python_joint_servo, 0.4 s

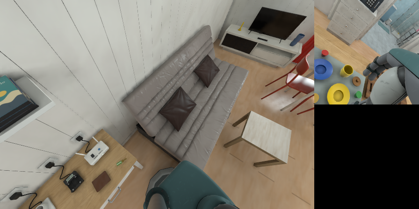R joints 90 42 108 -8 0, 77 -582 1085, 0 -2 -100, 0 -100 2, 58, tips 15 11 124, 21 83 125, 4 84 125. Torso joints 870. Base. Head 49 57. Camera -15 225 1808, 36 40 -84, 75 -66 0
arm.servo_j([1.567, 0.738, 1.881, -0.141, 0.002])
arm.gripper.move(0.058)
arm.move_thumb(0.015, 0.011, 0.124)
arm.move_index(0.021, 0.083, 0.125)
arm.move_middle(0.004, 0.084, 0.125)
torso.move(0.870)
base.move(0.000, 0.000, 0.000)
head.move(0.848, 1.002)

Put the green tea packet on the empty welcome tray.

arm.servo_j([1.566, 0.738, 1.881, -0.141, 0.003])
arm.move_thumb(0.015, 0.010, 0.124)
base.move(-0.005, 0.000, 0.150)
head.move(0.846, 1.002)
